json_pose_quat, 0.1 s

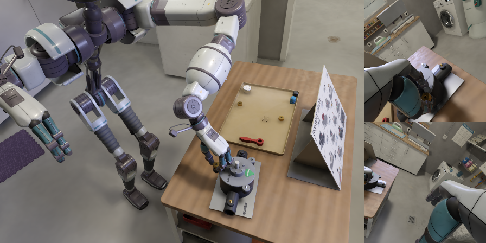R 496 -455 1293, 0 0 -100, 100 0 0, 119, tips 21 -14 152, 30 130 154, 6 130 155. L 720 -48 920, 0 2 -100, -100 -8 0, 16, tips 22 -39 153, 33 -77 155, 8 -74 154. Base. Camera 1124 -569 1795, -52 49 -69, 76 64 -12
{"right": {"position": [0.496, -0.455, 1.293], "rotation": [0.000, 0.707, 0.707, 0.001], "gripper": 0.119, "thumb": [0.021, -0.014, 0.152], "index": [0.030, 0.130, 0.154], "middle": [0.006, 0.130, 0.155]}, "left": {"position": [0.720, -0.048, 0.920], "rotation": [0.007, -0.734, 0.679, 0.009], "gripper": 0.016, "thumb": [0.022, -0.039, 0.153], "index": [0.033, -0.077, 0.155], "middle": [0.008, -0.074, 0.154]}, "base": [0.000, 0.000, 0.000]}

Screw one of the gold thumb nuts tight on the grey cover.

{"right": {"rotation": [0.000, 0.707, 0.707, 0.000]}, "left": {"position": [0.720, -0.050, 0.922], "rotation": [-0.002, -0.566, 0.824, -0.001], "gripper": 0.001, "thumb": [0.023, -0.050, 0.150], "index": [0.032, -0.071, 0.153], "middle": [0.008, -0.067, 0.151]}}
